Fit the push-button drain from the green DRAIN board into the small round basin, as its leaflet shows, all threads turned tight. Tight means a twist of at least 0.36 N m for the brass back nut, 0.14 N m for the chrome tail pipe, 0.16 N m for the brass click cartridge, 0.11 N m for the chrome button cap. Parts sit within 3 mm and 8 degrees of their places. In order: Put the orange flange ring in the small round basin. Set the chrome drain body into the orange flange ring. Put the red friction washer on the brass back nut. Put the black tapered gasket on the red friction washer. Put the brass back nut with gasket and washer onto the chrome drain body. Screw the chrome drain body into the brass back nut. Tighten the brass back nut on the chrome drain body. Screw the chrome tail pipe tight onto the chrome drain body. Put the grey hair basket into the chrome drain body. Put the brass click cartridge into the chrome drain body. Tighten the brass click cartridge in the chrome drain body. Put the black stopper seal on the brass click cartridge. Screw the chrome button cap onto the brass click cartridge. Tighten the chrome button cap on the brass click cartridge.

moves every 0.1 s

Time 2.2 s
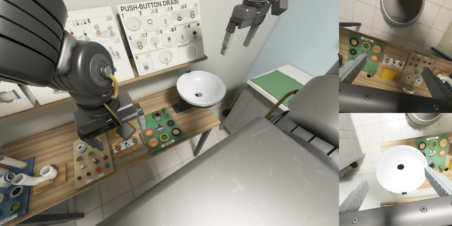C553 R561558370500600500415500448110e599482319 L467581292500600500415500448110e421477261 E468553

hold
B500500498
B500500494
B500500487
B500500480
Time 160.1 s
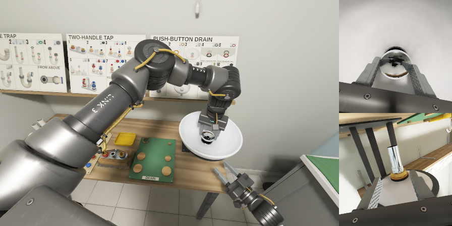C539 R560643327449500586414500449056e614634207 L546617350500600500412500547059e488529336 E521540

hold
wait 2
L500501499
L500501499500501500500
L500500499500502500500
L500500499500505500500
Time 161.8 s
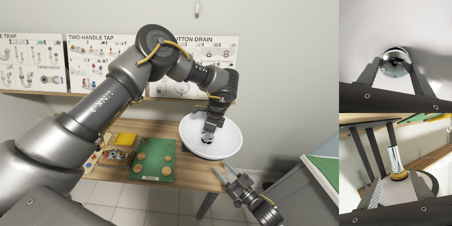C539 R560643327449500586414500449056e613634208 L546617350500600500556500583059e490521333 E521540

L500501500500556500500e500500500
L500501500500555500500e499503502
L500501501500554500500e499502501
L500501501500555500500e499502501
L500501501500555500500e499502501
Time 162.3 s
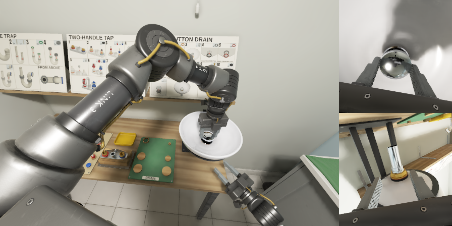C539 R560643327449500586414500449056e614634208 L546617350500600500600500508059e490521332 E521540

L500501501500555500500e498502502
L500501501500554500500
L501501501500555500500e501499499
L501501500500556500500e500502501
L501501500499555500500e499502501
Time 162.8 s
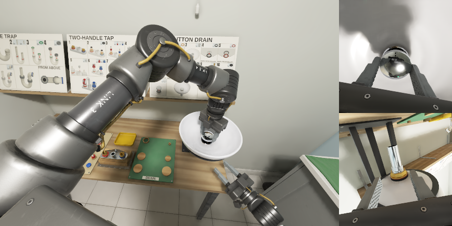C539 R560643328449500586414500449056e614634208 L546617350500600500554500416059e490522333 E521540

L501501500499555500500e500501500
L501501500500555499500e499501501
L501501500499555499500e499501501
L501501500499555500500e500501500
L501501500500555500500e501501500
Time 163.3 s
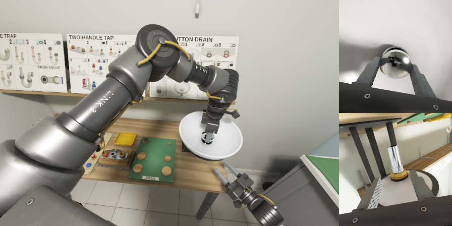C539 R560643327449500586414500449056e614634208 L546617350500600500470500405059e490521332 E521540

L501501500499556500500e500501500
L501501500499555500500e501499499
L501501499499551500510
L500501499500533500508
L500501499500510500500
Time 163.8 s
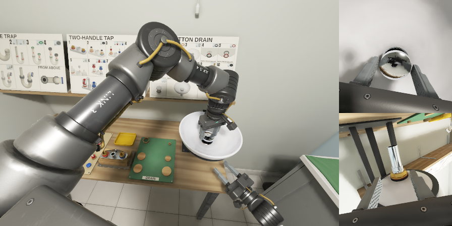C539 R560643327449500586414500449056e613634208 L546618350500600500404500472069e491520331 E521540

L500500501500480500500
L500499500500456500500
L500500500500445500500
L500500500500442500500
L500500500500442500500
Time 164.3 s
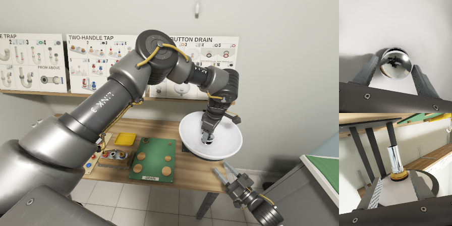C539 R560643327449500586414500449056e613634207 L546618350500600500444500417067e489525334 E521540

L500500500500442500500
L499500500500442500500
L499500500500442500500
L500500500500441500500e500506502
L500500500500442500500e503498498
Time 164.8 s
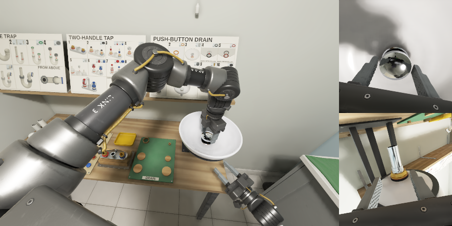C539 R560643327449500586414500449056e613634207 L546618350501600500534500406067e488531337 E521540

L500500499500443501500
L500500499500443500500e500500500
L500500500500442500500e500497499
L499499501500442500500e500499500
L500500500500441500500e501501500
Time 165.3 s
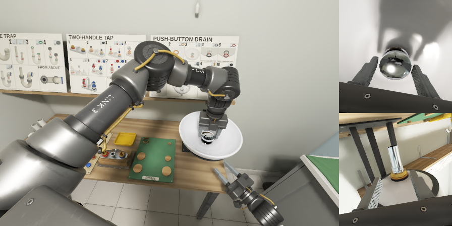C539 R560643327449500586414500449056e614634207 L546617350500600500600500491067e488530337 E521540

L500500500500442500500e500500500
L500500499500443500500e500500500
L500500500500441500500e500500500
L500500500500442500500e501501500
L500500500500442500500e501499499
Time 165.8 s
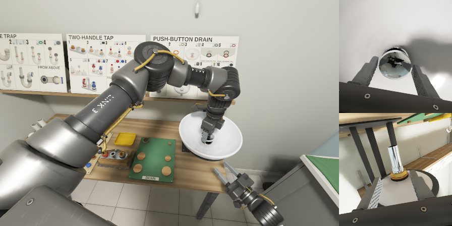C539 R560643327449500586414500449056e613634207 L546618350500600500558500581067e488530337 E521540

L500500499500443500500e501499499
L499500500500446500485e500500500
L500499500500465500500
L499500500500490500500
L500500500500521500500
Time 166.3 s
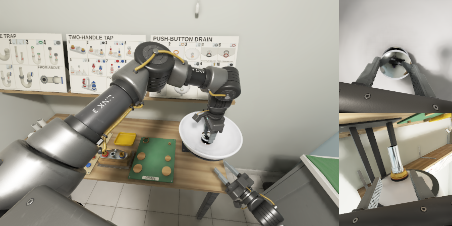C539 R559643327449500586414500449056e613634207 L546617350500600501492500600059e488530337 E521540

L500500500500544500500
L500500500500556500493e503485493
L500500500500558500500
L500500500500558500500
L500500500500557500500
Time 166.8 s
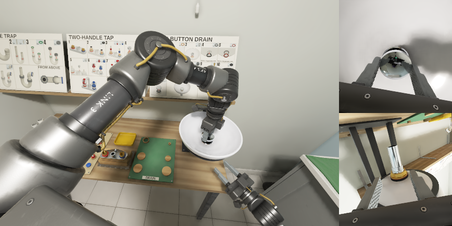C539 R560643328449500586414500449056e614634208 L546617350500600500574500567059e489524334 E521540

L500500501500557500500
L500500501500558500500e502496497
L500500501500558500500e500500500
L500500501500558500500e500500500
L500500501500558500500e500500500
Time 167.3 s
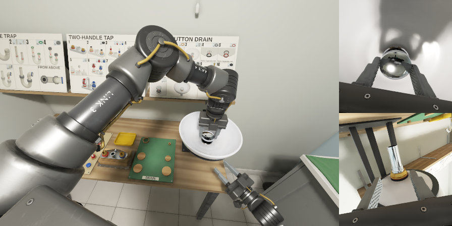C539 R560643327449500586414500449056e614634208 L546618350500600499596500471059e490522333 E521540

L500500501500558500500e500501500
L501500501500557500500e500500500
L501500500500558500500e500499499
L501500500500558499500e500500500
L501500500500558499500e499501501
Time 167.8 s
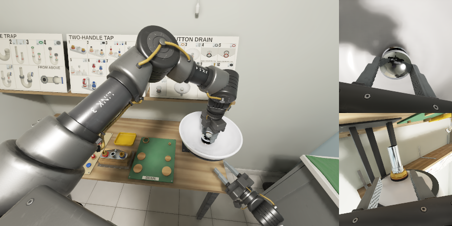C539 R560643327449500586414500449056e614634207 L546618350500600500525500403059e490522333 E521540

L501500500500558500500e500500500
L501500500500558500500e501501500
L501500500500558500500e500500500
L501500500499559500500e500501500
L501500500499559500500
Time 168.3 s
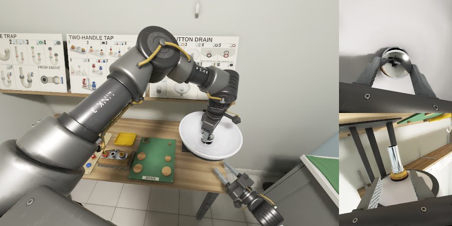C539 R560643327449500586414500449056e614634207 L546618350499600500438500422059e491522332 E521540

L501500499499554500500
L500500499500534500500
L500500499500514500500
hold
hold
L500500499500501500510
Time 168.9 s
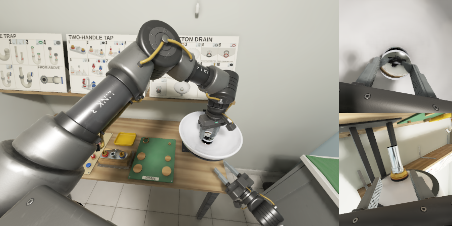C539 R560643327449500586414500449056e614634207 L546618350500600500404500473059e491519331 E521540

L500500499500497500508
L500500499500478500500
L500500500500456500500
L500500501500444500500
L500500501500443500500
